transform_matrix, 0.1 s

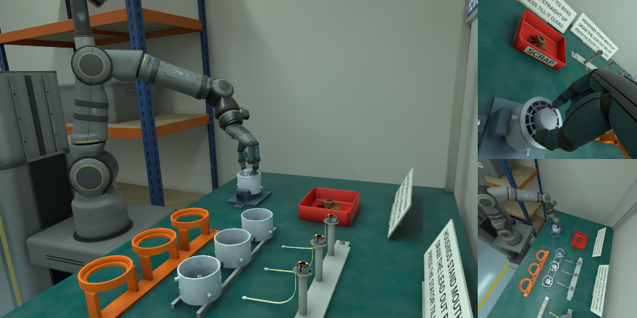R 423 153 86, -1 0 -100, 81 -58 -1, 21, tips 13 16 104, 13 63 105, 5 37 62. Base. Camera 708 -622 313, -36 90 -24, 93 36 -6
matrix: 0.580 0.814 -0.008 0.423 0.814 -0.580 0.002 0.153 -0.003 -0.008 -1.000 0.086; gripper: 0.021; thumb: 0.013 0.016 0.104; index: 0.013 0.063 0.105; middle: 0.005 0.037 0.062
base: 0.000 0.000 0.000

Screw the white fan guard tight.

matrix: 0.008 1.000 0.000 0.425 1.000 -0.008 0.002 0.153 0.002 0.000 -1.000 0.087; middle: 0.005 0.036 0.062
